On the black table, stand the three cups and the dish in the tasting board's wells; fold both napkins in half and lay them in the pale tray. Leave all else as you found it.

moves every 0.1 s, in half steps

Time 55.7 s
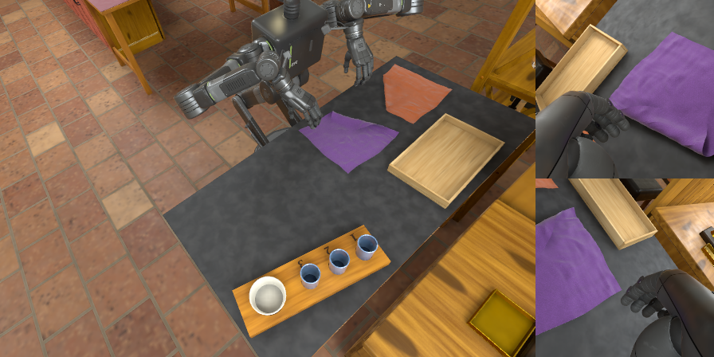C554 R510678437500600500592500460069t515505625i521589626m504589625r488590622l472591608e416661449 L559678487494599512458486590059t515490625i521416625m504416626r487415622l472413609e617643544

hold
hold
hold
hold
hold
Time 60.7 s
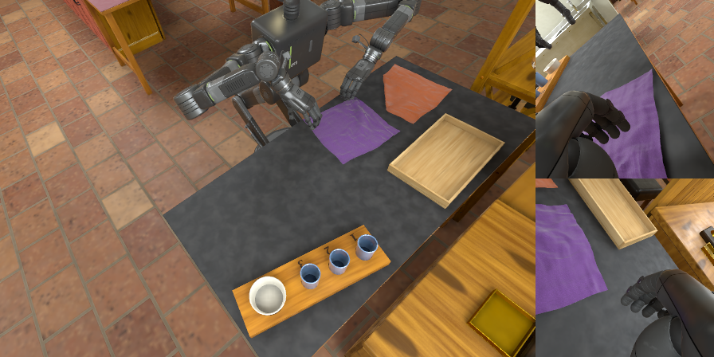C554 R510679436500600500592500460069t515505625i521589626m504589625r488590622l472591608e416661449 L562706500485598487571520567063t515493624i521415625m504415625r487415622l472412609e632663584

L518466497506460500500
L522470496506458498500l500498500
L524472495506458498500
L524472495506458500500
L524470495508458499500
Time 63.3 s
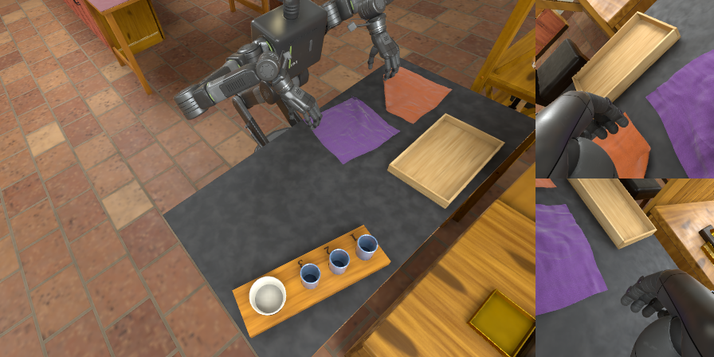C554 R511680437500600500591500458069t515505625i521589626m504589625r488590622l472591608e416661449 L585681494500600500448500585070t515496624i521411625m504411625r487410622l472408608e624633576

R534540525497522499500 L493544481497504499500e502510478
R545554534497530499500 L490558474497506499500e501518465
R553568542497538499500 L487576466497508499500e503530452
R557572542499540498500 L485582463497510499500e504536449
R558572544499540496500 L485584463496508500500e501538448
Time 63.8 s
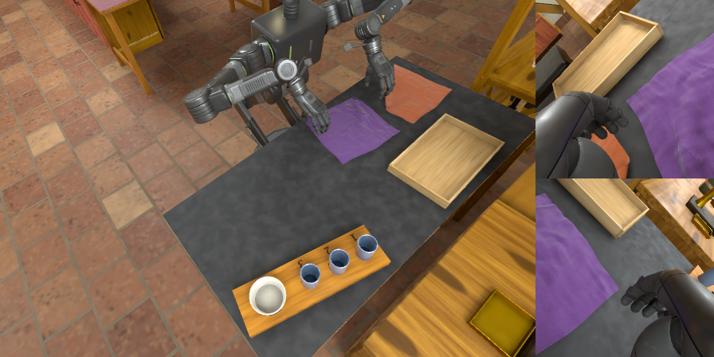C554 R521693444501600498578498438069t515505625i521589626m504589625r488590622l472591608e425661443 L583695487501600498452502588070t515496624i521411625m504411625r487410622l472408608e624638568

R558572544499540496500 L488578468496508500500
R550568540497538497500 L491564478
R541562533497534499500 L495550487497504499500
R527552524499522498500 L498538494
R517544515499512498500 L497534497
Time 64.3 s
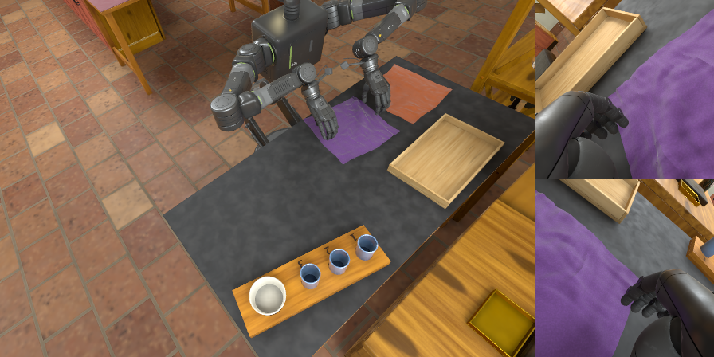C554 R532710453502600497557496418069t515505625i521589626m504589625r488590622l472591608e447663435 L581712481501600496456504590070t515496624i521411625m504411625r487410622l472408608e625646560

R507540508500504500500 L496534500
R504540505 L498534501
R501538502 L501532502
R501534502 L501526502e499514492
R499520503 L499516503e497506493
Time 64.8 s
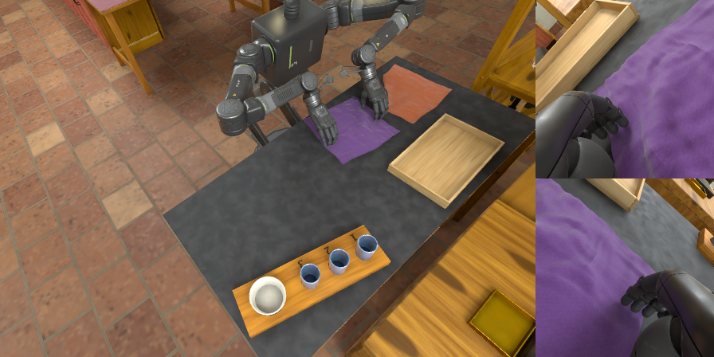C554 R533718453502600497556496417069t515505625i521589626m504589625r488590622l472591608e450668434 L581719481501600496456504590070t515496624i521411625m504411625r487410622l472408608e626651558

hold
hold
Rt500499500
Rt500498500
R500502500t500499500i500501500r500497500l500497501 L500502500t501497500i500501500m500501500r500505500l501505501
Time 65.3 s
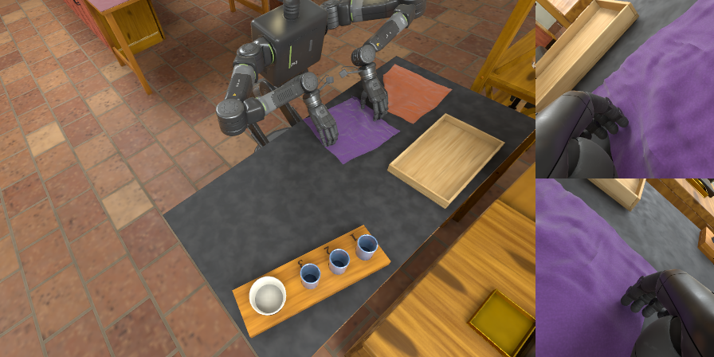C554 R533719453502600497556497417069t515505625i521589626m504589625r488590622l472591609e450669434 L581719481501600497456504590070t514496624i521411625m504411625r487410622l472409608e625651557

R501502497497500499500t500505500i500498500m500498500r500494500l500495501 L501502497t501492500i500504500m500502500r500506500l501506501
R502502495t500502500i500499500r500498500l500498500 L504502494t501495500i500505500m500505500r500504500l500504500
R504502494t500505500i500497500m500495500r500497500l500498500 L506502493t501492500i500503500m500502500r500503500l500502500
R505502491i500496500m500495500r500496500l500497500 L505502491497500499500t501499500i500502500m500502500r500502500
R505502491497500499500t500501500m500495500r500496500 L505502491t501497500r500503500l500503500
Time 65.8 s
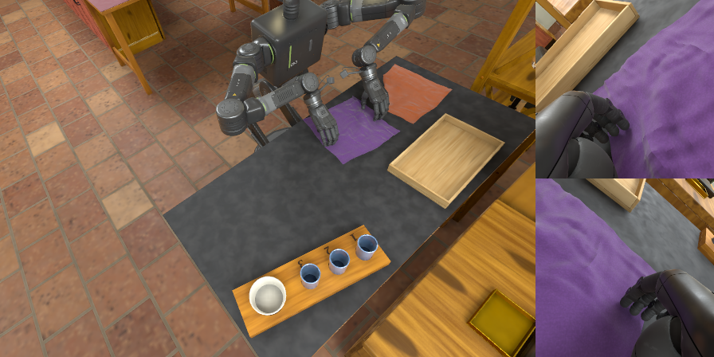C554 R534719452502600497556497417068t514502624i521586626m504584625r488584622l473585609e450669434 L581719480501600496456504590068t514497624i521415625m504414625r488417622l473415609e625651557

R505502490i500496500m500495500r500495500l500496500 L505502491t501490501i500504500m500502500r500504500l500504500
R505502490i500496500m500496500l500497500 L505502491497500499500t501497500i500502500r500502500l500501500
R505502490497500499500t501503501i500496500m500495500r500495500l500496500 L505502491i500505500m500505500r500504500l500504500
R507502491i500496500 L505502490t500497500i500505500m500505500l500503500
R507502491t500503501i500495500m500495500r500495500l500496500 L506502489m500505500r500505500l500505500
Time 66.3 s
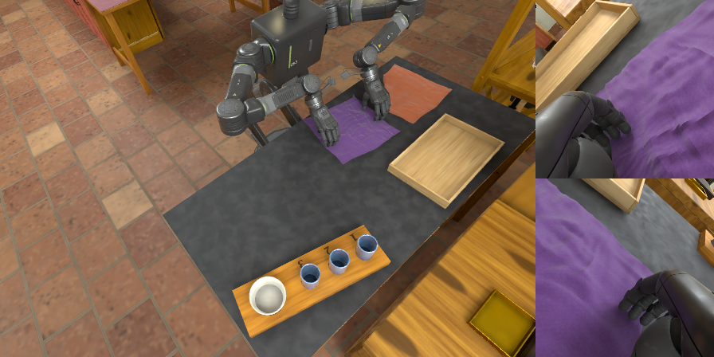C554 R535719451502600497556496417068t514496624i521580626m504577625r488577622l473580609e450669434 L582719478501600496456504590063t514499624i521422625m504420625r488422622l473420609e625651556

R505502491497500499500t500503501i500495500l500497500 L505502490497500497500i500505500m500505500r500504500l500503500
R505502490t501503501i500495500m500495500r500495500l500496500 L505502491t501497500i500505500m500505500r500505500l500505500
R505502490t501503501i500494500l500496500 L505504491i500505500m500505500
R505502490497500497500i500494500m500495500r500495500l500496500 L507504491i500505500m500504500r500505500l500505500
R505502491t500509502i500497500m500499500r500495500l500494500 L507504491t501497500i500504500m500504500
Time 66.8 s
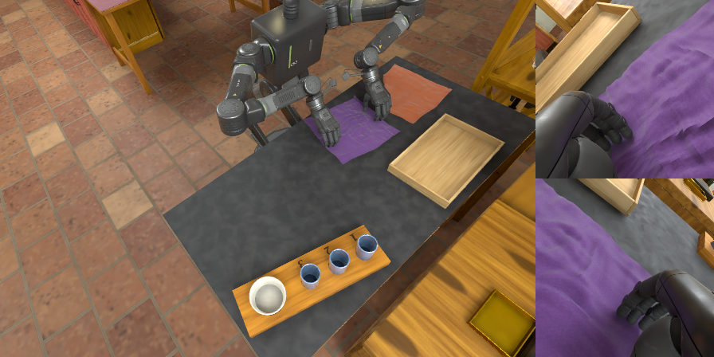C554 R536719449503600496556495418066t515491623i521572626m504571625r488572622l472574609e451669434 L583719476502600496456505590058t514500624i521428625m504426625r488428622l473426609e625651556

R505502491t501519503i500495499m500497499r500495500l500495500 L506504489i500505500m500504500r500505500l500505500
R506502489t501529502i500491497m500496498l500496500 L506504489m500504500
R506502489t501526502i500493498 L508504488t500497500i500505500m500504500r500505500l500505500
R508504488t501527501i500495498m500497499 L508504488495498498500m500504500
R508506488t501519500i500498500m500498500r500498500l500498500 L508504488i500505500m500504500r500505500l500505500
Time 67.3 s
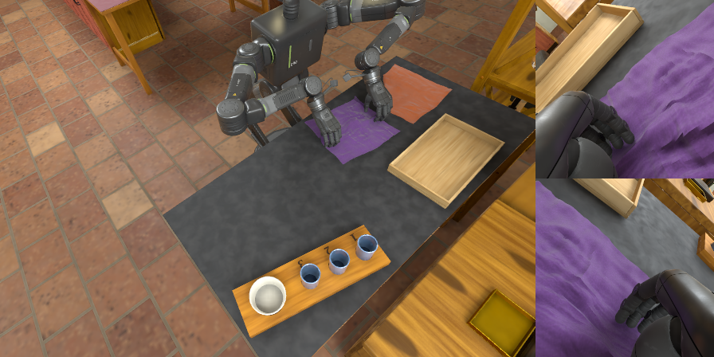C554 R537719448503600496556495418047t514503625i521563623m504566624r488567622l472569609e451669434 L584719474502600495456506590053t514502624i521435625m504433625r488435622l472433609e625652555

R508506486t502521500i500496500m500497500r500497500l500497500 L506504489t500497500m500504500
R504506488495500498500t501497500i500502503m500499502r500495500l500495500 L507506491497500499500i500505500m500504500r500505500l500505500
R503506490i500501502m500498502r500495500l500494500 Li500505500m500504500r500505500l500505500
Ri500499501m500497501r500495500l500494500 Lt501497501i500505500m500504500r500505500l500505500
Ri500495500m500495500r500495500l500494500 Li500505500m500504500r500506500l500505500
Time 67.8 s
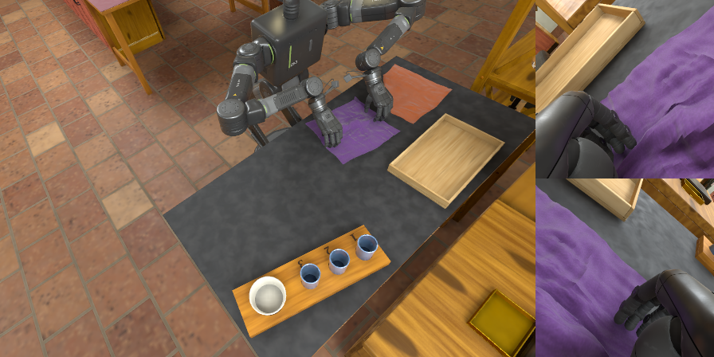C554 R538719446504600495556494418047t515501625i521561625m504563625r488560622l472561610e451669434 L584719473502600495456506590049t515505624i521442626m504439625r488443622l472441609e625652555

Rt500498500i500495500m500495500r500495500l500494500 Lt500497501i500506500m500504500r500506500l500505500
Ri500495500m500495500r500495500l500494500 Lt500497501i500506500m500505500r500506500l500505500
Ri500495500m500495500r500495500l500494500 Li500506499m500505500r500506500l500506500
Rt500498500i500495500m500495500r500495500l501494500 Lt500498501i500506499m500505500r500506500l501506500
Ri500495500m500495500r500494500l501494500 Li500505499m500505500
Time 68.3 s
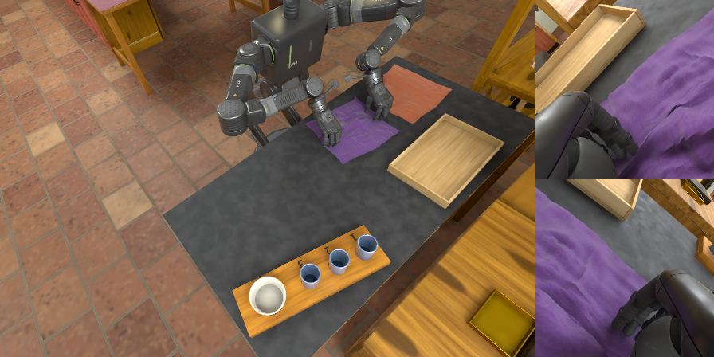C554 R538719446504600495556493418040t515500625i521554626m504555626r488552622l472552610e451669434 L584719473502600495456506590043t515506624i521451625m504446625r487452622l472449610e625652554

Rt500498500i500494500m500495500r500494500 Lm500505500
Rt500497500i500494499m500495500 L501506502t500499500m500505500
Rm500495500 Lm500505500
Rt501500500m500499499 Lt500491502i500502499m500501499
Rt501508500i500496498m500499498 Lt500481502i499507497m500502498
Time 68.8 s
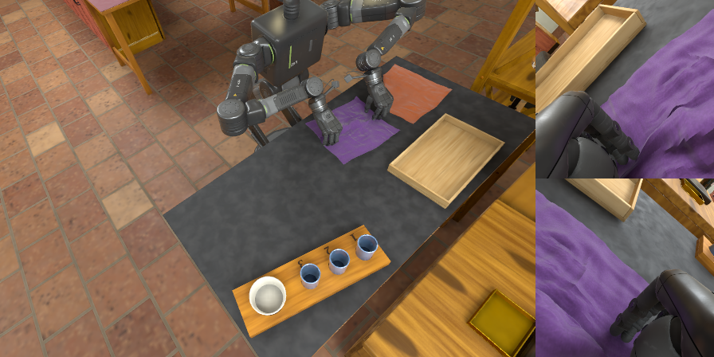C554 R538719446504600495556493418034t515500625i521548625m504549625r488547622l473549610e451669434 L585719473502600494456506589038t515507624i520455624m504452625r488453622l473451609e625652554

Rt501517501i499492497m500498498 Lt501473502i499509496m501504497
Rt501521500i499491496m500496498
Lm500502499
Rt500492499i501506503m500500502
Rt501531497i500504502m500502501
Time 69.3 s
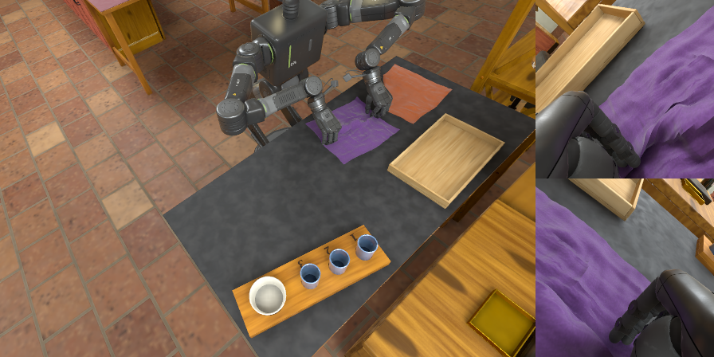C554 R538719447504600495557494418022t515506625i520539621m504546623r488547622l473549610e451669434 L584719474502600495456506590021t514496626i519464620m504456622r488453622l473451609e625652555

Rt500522499i501507503m500502502
Rt501529498i500501500m500499500
Rt502530495i500496498m500496499 Lt502475498m500504500
Rt503535491i499492496m500494497 Lt502468495
hold
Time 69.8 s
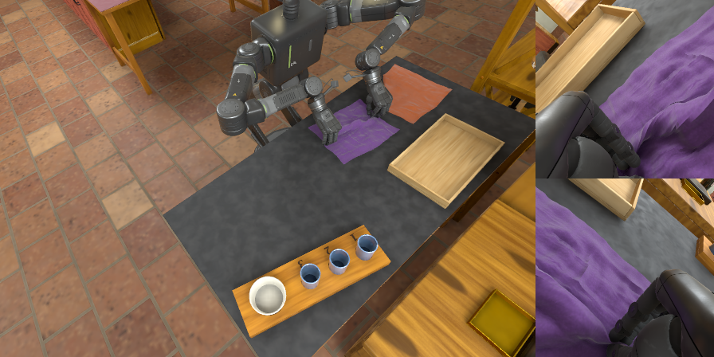C554 R538719447504600495557493418000t514527624i521539621m504544624r488547622l473549610e451669434 L584719474502600495456506590002t515479624i519464620m504459623r488453622l473451609e625652555

R502508495 Lt502477495
Rt503524493 L503506497t501489497
Ri498497499
Rt503524493
R500508496 L504506499
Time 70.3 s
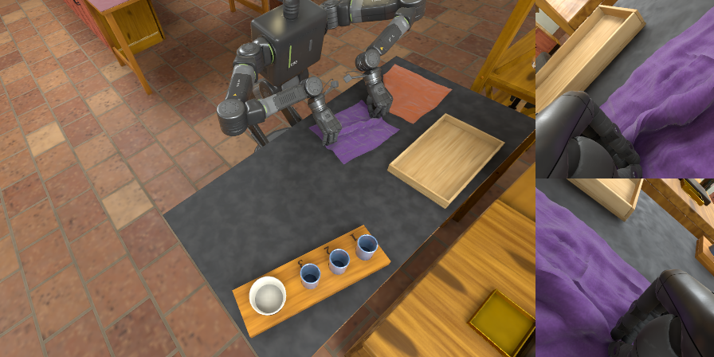C554 R538719446504600494557493418000t514530624i519543623m503545624r488547622l473549610e451669434 L584719473503600494456507590000t515472623i519462621m504460623r488453622l473451609e625652554

Ri500493497
hold
Lt501492498
hold
L503504497
R499496496 L502494499
R499482498 L502480499e497482503
R500464500 L500460500e497472508
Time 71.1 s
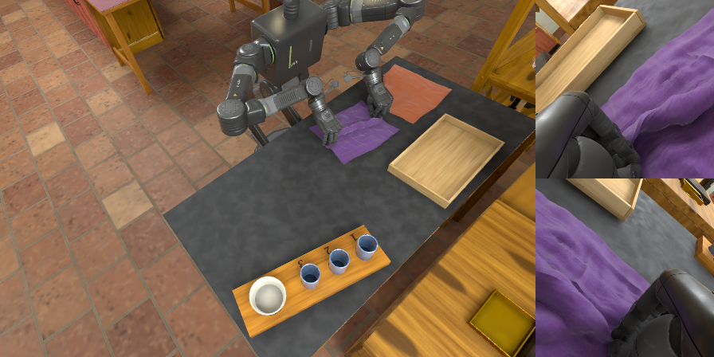C554 R538718446504600494556493418000t513530624i518543623m503545624r488547622l473549610e451669434 L585719473503600494456506589000t515472623i519462621m504460623r488453622l473451609e625651555

R500450504 L497448503e495468509
R499450509 L496450506e498472512
R500460506 L498462505t500501502i502492504m500494503
L501480502t500494502
hold
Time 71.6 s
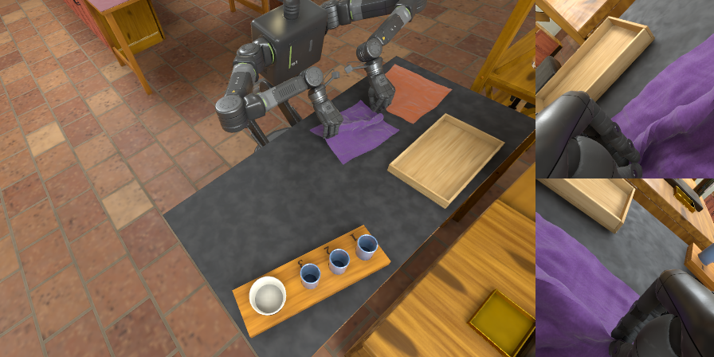C554 R538709446504600494556492418000t513530624i518543623m503544624r488547622l473549610e451664434 L584709473503600494456507589000t515471624i520457623m504455625r488453622l473451609e624645557

Lt500492500i501492502m500494500r500496500l500496500
R499498503 Lt500492500i500494502
Lt500492499m500497500
L499498503t500493500
L499496503t501494498i500500499
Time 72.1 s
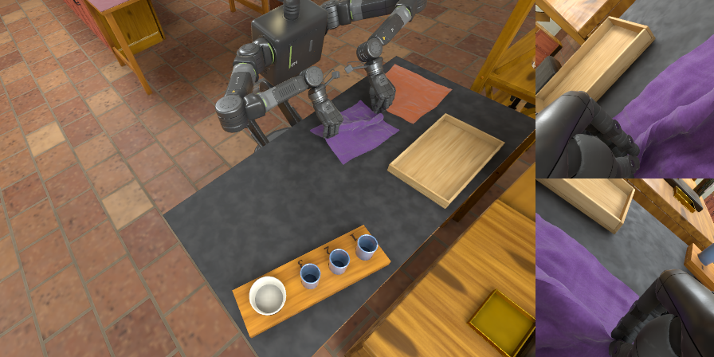C554 R538709446504600494556493418000t513530624i518543623m503544624r488547622l473549610e451664434 L584709473503600494456507589000t515462625i521452625m504450625r488450622l473447609e624645557

R499498503 Lt501494498
Lt501496499i500500499
Lt501495499m500501500
hold
Lt501495498
Lt501496499
Li500498501
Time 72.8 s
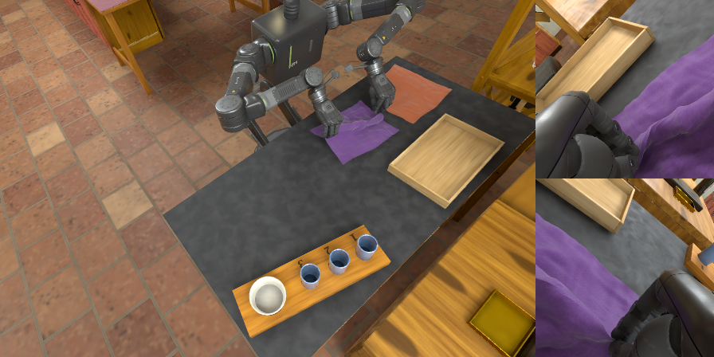C554 R538709447504600494556493418000t513530624i518543623m503544624r488547622l473549610e451664434 L584709473503600494456507589000t514462625i521452625m504451625r488449622l473447609e624645557

Lt501495498i500499500
Li500499500
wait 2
Lt501496499i501497501m500499500r500498500l499499500
L500498500501500502500t501506500i501489502m500489501r499489501l499492501
L501498497503500501500t500518501i502475502m500477501r499477501l499480501
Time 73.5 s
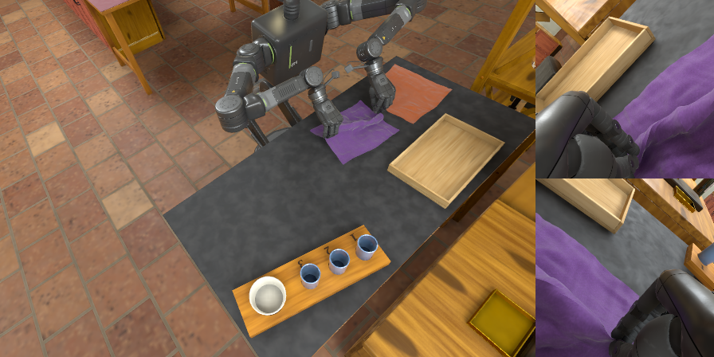C554 R538709447504600494556493418000t513530624i518543623m503544624r488547622l473549610e451664434 L584709473503600494456507589000t514462624i521450625m504448625r487446622l472445610e624645557

L502498495t500523500i502473500m500473501r500475500l500477500
L500500496t500518500i499480499m500483499r501484499l500485500
L500500496i499489498m500491499r501492499l501491499
L500500496503500501500l501495499
L500498496
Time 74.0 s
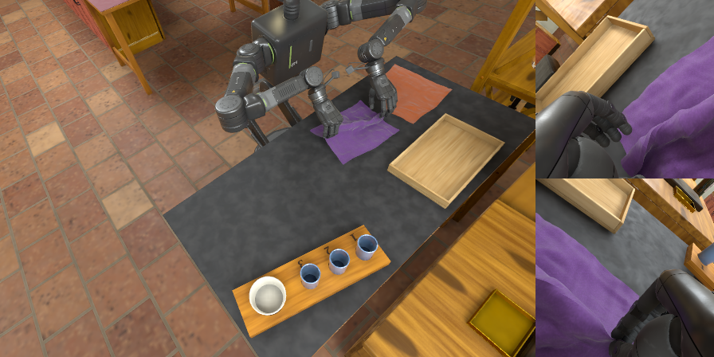C554 R538709447504600494556493418000t513530624i518543623m503544624r488547622l473549610e451664434 L585709472502600495456505590048t515485625i521422626m504422625r488422622l472421610e623646556

L500500496
L499504498
L499514498
L500524500
L500532500
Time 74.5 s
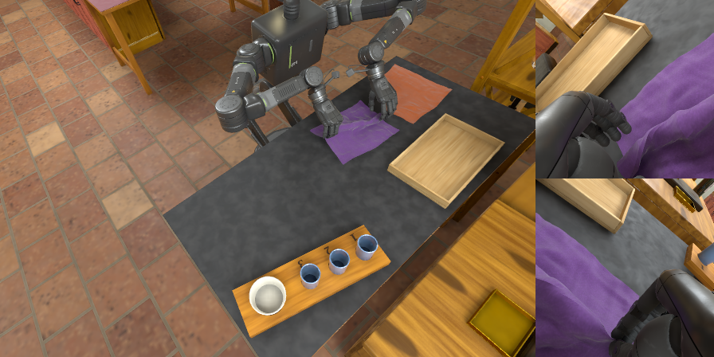C554 R538709447504600494556493418000t513530624i518543623m503544624r488547622l473549610e451664434 L585712470502600496456504590049t515485625i521422625m504422625r488421622l473419609e623647554

L501534502500500500500
L499536503
L499530503
L499518503
L501506502
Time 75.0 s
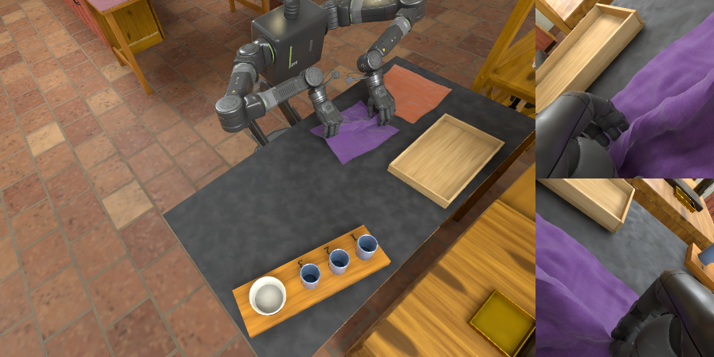C554 R538709447504600494556493418000t513530624i518543623m503544624r488547622l473549610e451664434 L585719470502600497456504590049t514485624i521422625m504422625r488421622l473419609e624652553

hold
hold
L502504499t501497500i500502500m500502500r500502500l500502500e499498498
L503504497t501494500m500501500r500506500l500506500e499496498
L505504496t501487498i499505499m500503499
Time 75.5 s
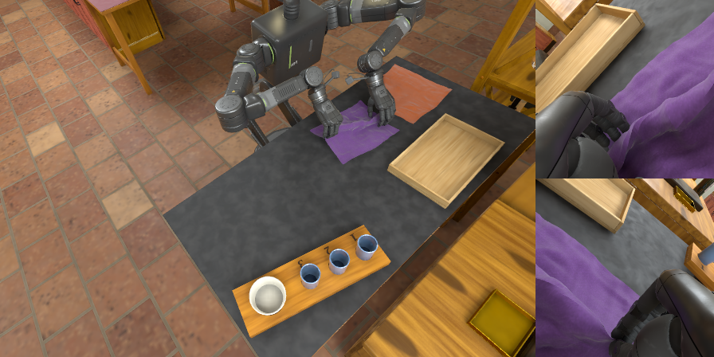C554 R538709447504600494556493418000t513530624i518543623m503544624r488547622l473549610e451664434 L585719470501600497456503590049t514486625i521423625m504423625r488423622l473422609e623651552

L505504496497500499500t502483498i499506499m500503499
L504504494t502477496i499508499m500504499
L504504494t502482497m500504500r500502500l500502500
L504502494497500499500t501484496i500507499m500505499r500504500l500504500
L504500494t501487497i500508499m500506499r500505500l500505500
